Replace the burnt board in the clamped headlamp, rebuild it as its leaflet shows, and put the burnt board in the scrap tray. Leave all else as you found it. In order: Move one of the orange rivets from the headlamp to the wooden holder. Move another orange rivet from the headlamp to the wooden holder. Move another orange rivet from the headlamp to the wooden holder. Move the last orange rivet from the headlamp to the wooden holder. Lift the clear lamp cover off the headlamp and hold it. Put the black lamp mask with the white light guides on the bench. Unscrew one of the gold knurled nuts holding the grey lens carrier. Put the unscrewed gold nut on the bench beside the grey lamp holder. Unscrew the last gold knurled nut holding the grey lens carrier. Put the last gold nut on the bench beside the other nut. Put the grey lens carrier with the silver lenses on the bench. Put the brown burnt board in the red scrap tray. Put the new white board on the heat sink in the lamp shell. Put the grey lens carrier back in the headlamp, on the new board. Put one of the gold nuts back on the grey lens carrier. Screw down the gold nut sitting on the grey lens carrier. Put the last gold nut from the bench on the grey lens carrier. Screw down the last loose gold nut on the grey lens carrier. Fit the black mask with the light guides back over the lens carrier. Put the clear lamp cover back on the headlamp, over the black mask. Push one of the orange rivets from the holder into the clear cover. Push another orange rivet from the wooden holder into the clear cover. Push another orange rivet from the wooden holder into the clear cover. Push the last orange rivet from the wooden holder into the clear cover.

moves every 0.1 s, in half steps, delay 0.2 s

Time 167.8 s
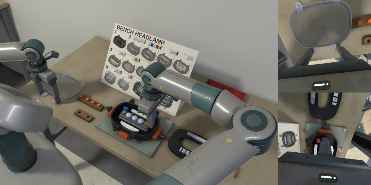C544 R516698405501600500446501416000e573622343 L399709455500600500584500446097e315649444

R522498510
R538498540
R527498545
R502500528
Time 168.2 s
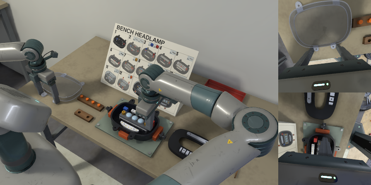C544 R515697404500600501446501416000e573622342 L399709455500600500584499446097e315649444

R484498499
R477498478e495488502
R470498463
R462498456
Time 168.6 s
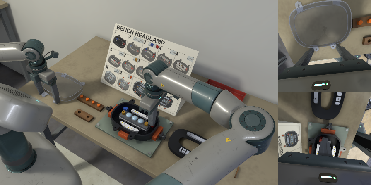C544 R517698409500600501446501416000e573623344 L399709455500600500584500446097e315649444

R471498456
R493496470
R521496508
R538498540
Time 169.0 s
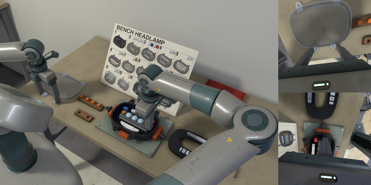C544 R514698403501600501446502416000e572621343 L399709455500600500584500446097e315649444

R527500545
R502500528
R484498499
R477498478
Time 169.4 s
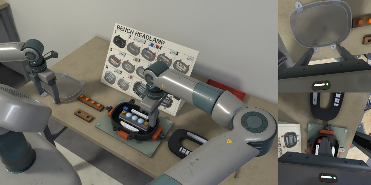C544 R518698408499600500446500416000e573623343 L399709455500600500584500446097e315648444

R470498463
R463498453
R470498450
R484496450
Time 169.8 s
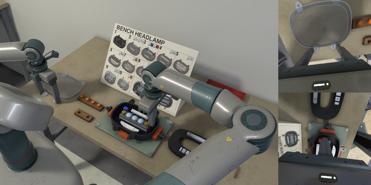C544 R517698408502600502445503416000e573622344 L399709455500600500584500446097e315649444

R493484470
R514476502e501494493
R517480514
hold
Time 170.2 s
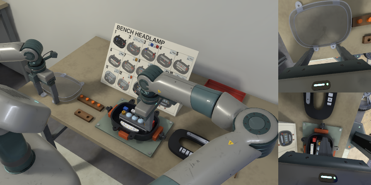C544 R514697401501600502446502416000e574622341 L398709454501600500584500446097e314649443

hold
hold
hold
hold
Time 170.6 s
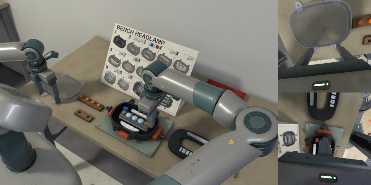C544 R516694404500600500446500416000e573620341 L399709455500600500584500446097e315649444

R503486497500500500540
R508474494500496500540
R532464483500476500536
R560466468500454500500
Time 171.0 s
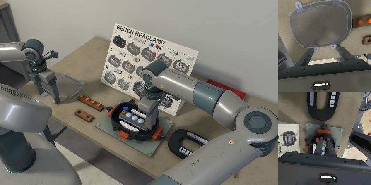C544 R516693404500600500446500416031e573620341 L399709455500600500584500446097e315649444

R591480454500430500500
R613496444500414500500
R624508439500404500500e548544399
R627512437499402498500
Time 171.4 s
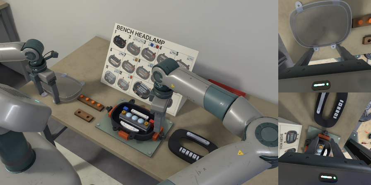C544 R526689399500600500471500404052e577621333 L399709455500600500584499446097e315649444

R627514437499400498500
R627514437499400498500
R629514436499400498500
R627516437499402498500e520540405
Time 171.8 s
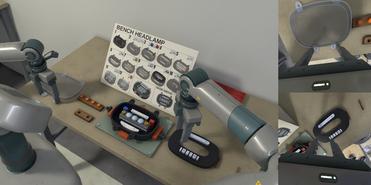C544 R547691389499600500526500403052e585628316 L399709455500600500584500446097e315649444

R618524441501408497500e514536415
R602534449499418498500e510532430
R569538464499444498500
R539534480499470498500
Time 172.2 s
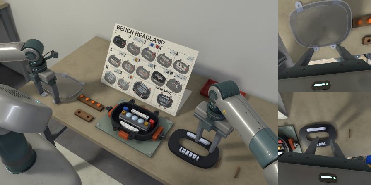C544 R567694380499600500572501431052e589636299 L399709455500600500584500446097e315649444

R516526491
hold
R501506497
hold
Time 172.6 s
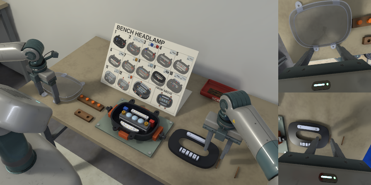C544 R574700376500600500584500445052e590640293 L399709455500600500584500446097e315649444

hold
hold
R499510498
R499524498
R498534496
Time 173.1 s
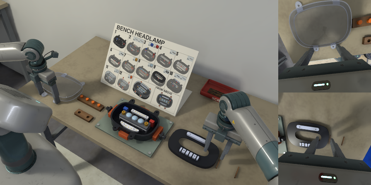C544 R575700376500600500584500445052e590640293 L399709455500600500584500446097e315649444

R498536496
R498524496
R499512498
hold
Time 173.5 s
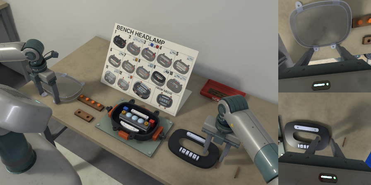C544 R574705376500600500584500445052e590642293 L399709455500600500584500446097e315649444

hold
hold
R499498498501498502460
R499498498501498502460
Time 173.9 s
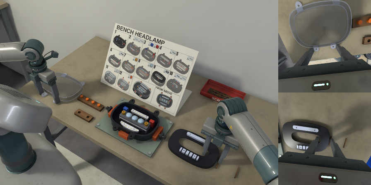C544 R574707376500600500584500445052e590643293 L399709455500600500584500446097e315649444

R499498498500500500460
hold
hold
hold
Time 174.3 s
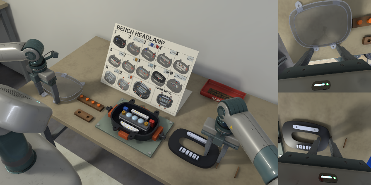C544 R574707376500600500584500446040e590643293 L399709455500600500584500446097e315649444

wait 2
R501486497
R501472497
R499444498
R496420500
R479406507
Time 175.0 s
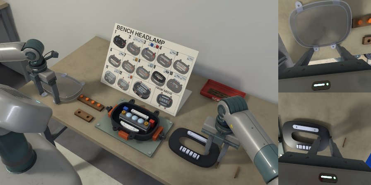C544 R575705376500600500584499445040e590643293 L399709455500600500584500446097e315649444

R460410518e493452532
R427432533501498502500e490456555
R403456547e489462571
R386474554e485470588
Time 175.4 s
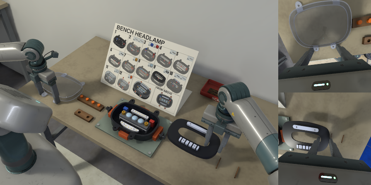C544 R571691378500600500584500445040e589637295 L399709455500600500584500446097e315649444

R379482558e481472597
R377484558e476472601
R377484558501498502500
R379482558
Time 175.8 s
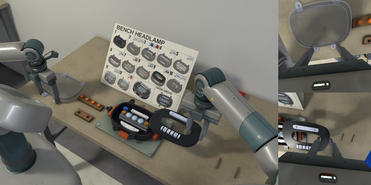C544 R553686387500600500584499446040e587631308 L399709455500600500584500446097e315649444

R379484558
R379484558e454476607
R383492556503498501500e450476602
R404516544
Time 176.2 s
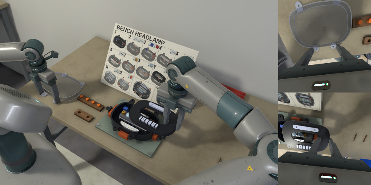C544 R535684396500600500585499447040e582626326 L399709455500600500584500446097e315649444

R430544530
R463554515
R485548505
R496528500
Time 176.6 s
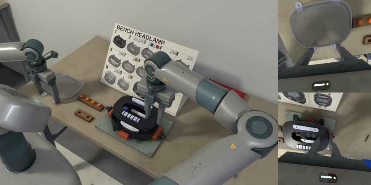C544 R518686404501600500585499447040e574624341 L399709455500600500584500446097e315649444

R498512496501500502500
hold
hold
hold
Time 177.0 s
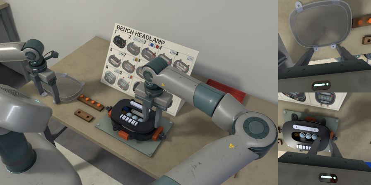C544 R516692405500600500585500447040e574627343 L399709455500600500584500446097e315649444

R501502497
R501504497
R501508497
R499510498
R499510498
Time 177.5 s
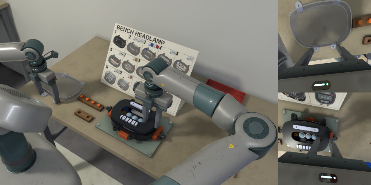C544 R516693405500600500585500447040e574628343 L399709455500600500584500446097e315649444

R499508498
R501504497
hold
hold
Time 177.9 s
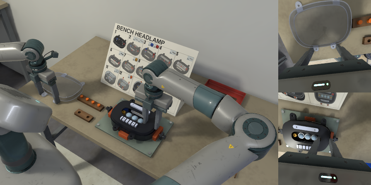C544 R516695405500600500585500447040e575629343 L399709455500600500584500446097e315649444

R501502497500500500512
hold
hold
hold
hold
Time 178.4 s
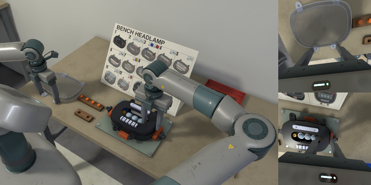C544 R516695405500600500585500447052e575629343 L399709455500600500584500446097e315649444

hold
R499492498
R499482498
R499472498
R501468497
R500472496
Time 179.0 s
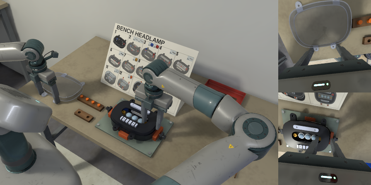C544 R516694405500600500585500447052e575629343 L399709455500600500584500446097e315649444

hold
R501490497
hold
hold
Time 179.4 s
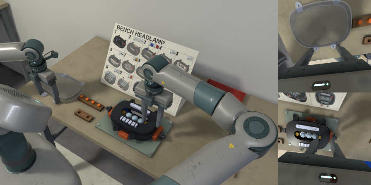C544 R516690405500600500585500448052e574627343 L399709455500600500584500446097e315649444

hold
R486498504500500500540
R473498512500500500540e482494528
R447498529500502500540e466488551
R429498541500502500540e455486565
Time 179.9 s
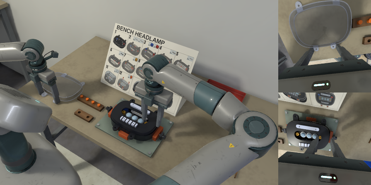C544 R516690406500600500585500447054e574627343 L399709455500600500584500446097e315649444

R421502545502502499534
R427506542
R449516528
R471522513501500502500
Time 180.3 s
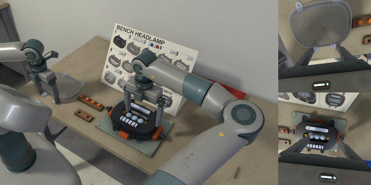C544 R506690412500600500585500447128e567624353 L399709455500600500584500446097e315649444

R490520502
hold
hold
hold
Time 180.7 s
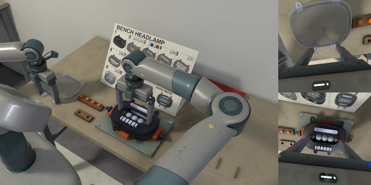C544 R500693415500600500584500446128e563626359 L399709455500600500584500446097e315649444

R499510498
R499518498
R499526498
R499532498
R499534498
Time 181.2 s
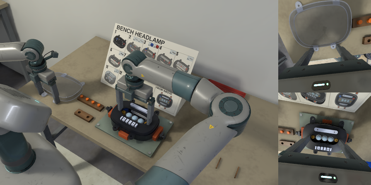C544 R500693415500600500584500446128e563626359 L399709455500600500584500446097e315649444

hold
hold
hold
R499520498 L502486499
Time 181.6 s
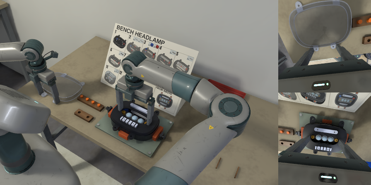C544 R500693415500600500584500446127e563626359 L399709454500600500584500446097e315648444

R499506498 L504470498
R501478497 L516448491
R506448495 L532432479e530448522
R529430478 L562436458e556424540
R558432458 L587448440e583402552
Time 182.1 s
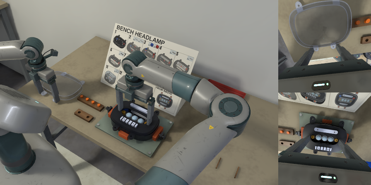C544 R500693415500600500584500446128e563626359 L399706455500600500584500446097e316648444

R586458439e553482419 L605462428e605394557
R603478431 L613470424e620394555
R610490428 L615472423e628398549
R611494425 L613474424e636404541
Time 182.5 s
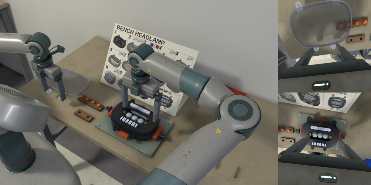C544 R507683411500600500584500447128e568622351 L411697447500600501584501446097e328633452

R611496425 L613474424e645408533
R613496424 L615474423e651414523
R613496424 L615474425e652420514
R613496424 L615474425499498498500e656428504
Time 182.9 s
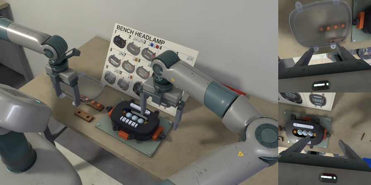C544 R525682399499600501585501447128e578623333 L430692435499600500584501446097e350616460

R613496424 L615474425e654434495
R610496428 L615474423e652440486
R604498430 L615472425e648446478
R593500438 L615472425e644454469
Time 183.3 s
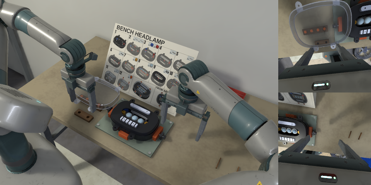C544 R544682387499600501585501447128e585627313 L449688424499600500584501446097e375603461

R569506453 L615474425e640460465
R545510468 L614474426e635468458
R521508484 L612478427e629474454
R507504492 L607486431e622482453
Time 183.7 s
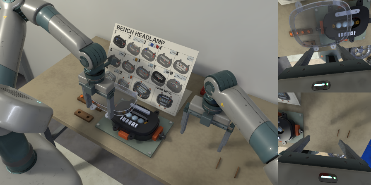C544 R560682377499600500584501446128e588631298 L468684412499600501585501447097e400594456

L582518445e603500466
L553548462e579518486
L525560482e550526499
L506552495e529524506
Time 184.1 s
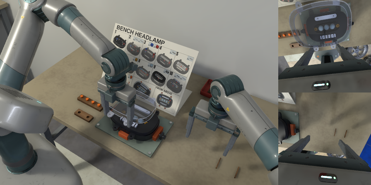C544 R563683375499600500584501446128e589632295 L484682401499600500584501447097e421590448

L499530498e513514505
Le506508504
hold
hold
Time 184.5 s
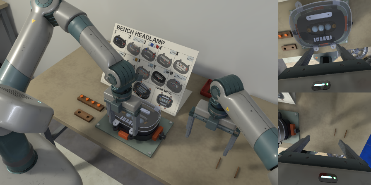C544 R563683375500600500584500446128e589632296 L489691398500600500584500446097e427593448

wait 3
R496498502 L496498502
R495498502 L495500504
hold
hold
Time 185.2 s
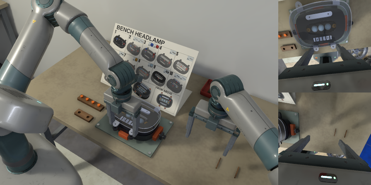C544 R563683375500600500584500446128e588632295 L489692398500600500584500446097e428594448

hold
hold
L497500497
L497502497
L497510497
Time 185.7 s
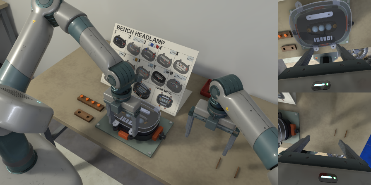C544 R563683375500600500584500446128e588632296 L489692398500600500584500446097e427594449

L497516499
L497518499
L496518500
L496516500
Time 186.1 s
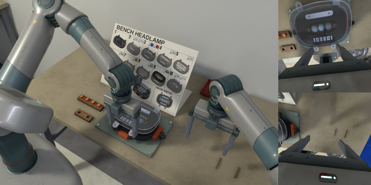C544 R563683375500600500584500446128e588632296 L489694398500600500584500446097e428595449

L497512499
L498508501
hold
L497500499
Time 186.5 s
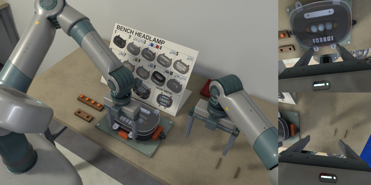C544 R563683375500600500584500446128e588632296 L489697398500600500584500446097e429596449

hold
hold
hold
L497500499498500501512
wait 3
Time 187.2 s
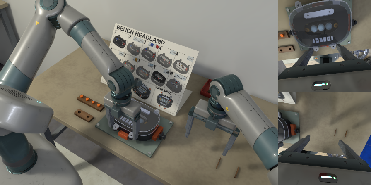C544 R563683375500600500584500446128e588632296 L489697398500600500584500446103e429596449

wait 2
L498496501
L498484501
L498470501
L497458499e483478492
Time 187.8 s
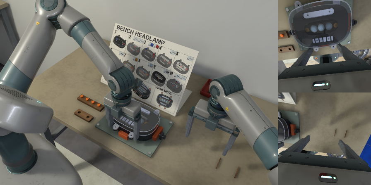C544 R563683375500600500584500446128e588632296 L489697398500600500584500446109e430597449

L497456499e483478492
L497468499e489484494
Le496494500
hold
